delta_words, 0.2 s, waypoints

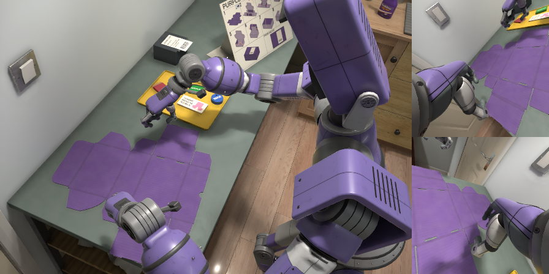R -84 880 816, -5 100 -4, -89 -6 -45, 29, tips 16 16 108, 16 77 108, 6 43 74, -10 40 66. L -132 856 457, -2 100 5, 64 5 -77, 29, tips 15 -16 109, 16 -77 109, 6 -44 74, -10 -41 66. Base. Camera 994, 6 75 66, 100 -8 0

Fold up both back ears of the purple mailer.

R left 30 down 20 away 10 tipnear 1 ccw 17 tipleft 1 open 1t500500501i500500501m500500500r500500501 L left 40 down 20 away 40 tipaway 1 cw 17 tipleft 1 close 1t500500498i500499499m500500500r500500500 B500500500
